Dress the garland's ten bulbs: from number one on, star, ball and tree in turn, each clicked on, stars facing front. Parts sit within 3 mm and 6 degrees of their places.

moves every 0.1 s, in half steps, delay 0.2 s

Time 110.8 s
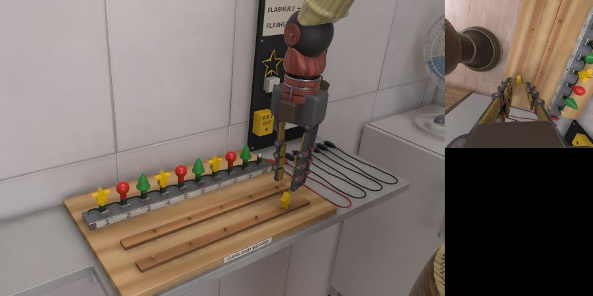C527 R540603432500600501421499561030e577449381

hold
R501534499499498501500
R501566499
R503570497
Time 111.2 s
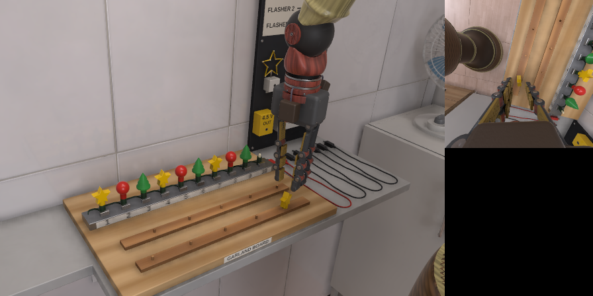C527 R540603432499600501421499561030e577449380

R501542501
R503516497
hold
R503496497
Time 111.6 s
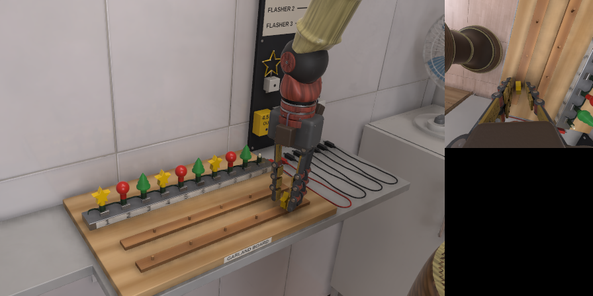C527 R540615432499600499420500560030e572456387

R503498500500500500470
hold
hold
hold
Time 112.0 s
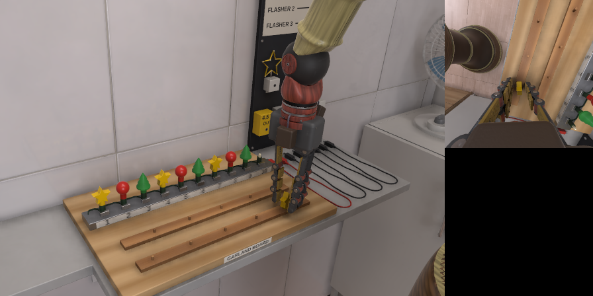C527 R540615431499600500420500560030e572456388

hold
hold
Re489494512
Re489494512
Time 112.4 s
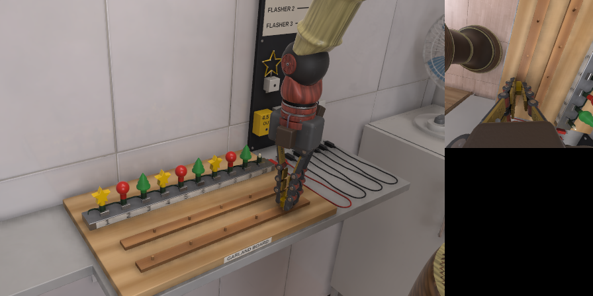C527 R540615432499600500420500560012e572456388

hold
hold
hold
hold
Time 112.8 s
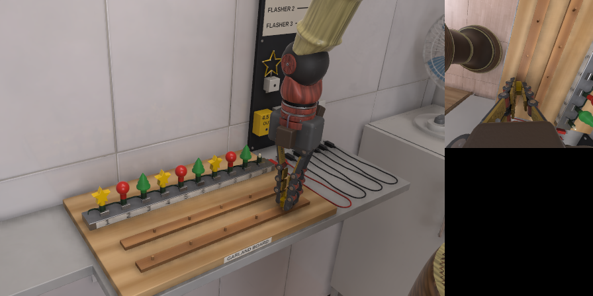C527 R540615432499600500420500560011e571456389

R501474499500506500500
R500448503500510500500
R496422522501514501500
R492412542500514500500
R485416567499516499500
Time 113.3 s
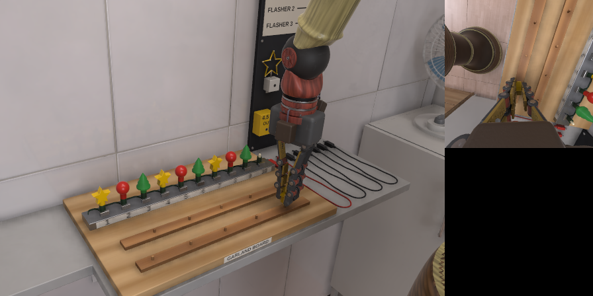C527 R540611432499600500422499563011e573453386

R479432585499516499500
R476452596500514500500
R477466601500514500500
R476486602500514500500
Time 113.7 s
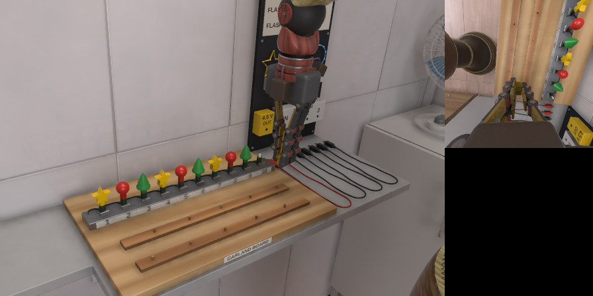C527 R537595444499600500430499571011e577449385

R477502601503516500500
R480524582503516500500
R487532560503514500500
R495532531
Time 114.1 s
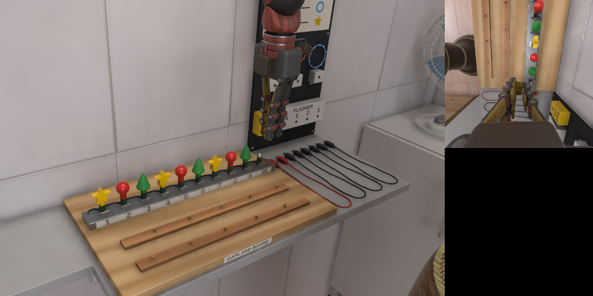C527 R532592465500600499437501578011e574456395

R501520510
R503508497
R502500496501502501500
hold
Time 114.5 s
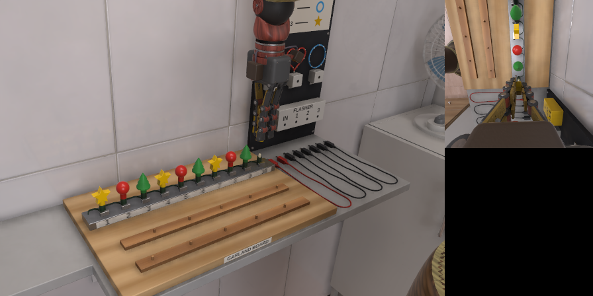C527 R530598473500600500442500581011e571462402

hold
hold
hold
R504518499
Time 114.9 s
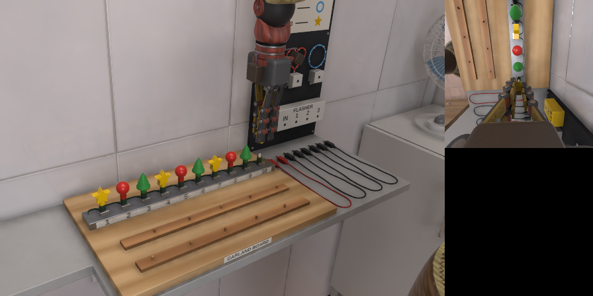C527 R530598473499600500443499582011e571462402

R504538499
R504540499
R503524500
R503512497
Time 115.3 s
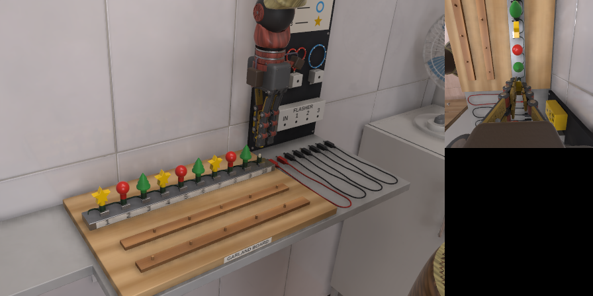C527 R530603473499600500443500582011e570465404

R504510496
R503504497
hold
hold
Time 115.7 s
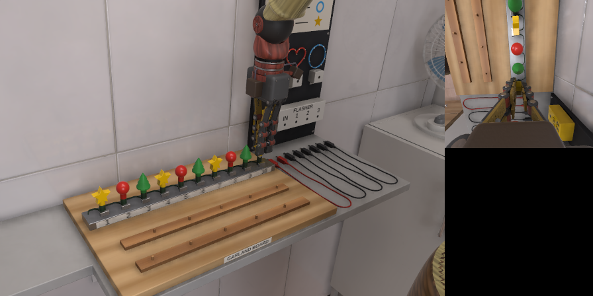C527 R530607473499600500443499582011e569467405

hold
R501514499
R501530499
R503528497
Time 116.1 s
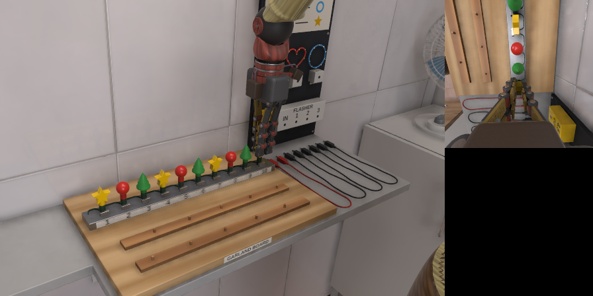C527 R530608473499600500443499582011e569467405

R504524499
R504510499
R504494499
R503492497
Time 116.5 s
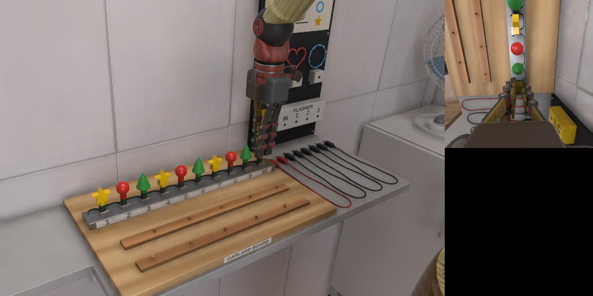C527 R530608473499600500443499582011e568468407

hold
hold
R504490499500500500519
hold
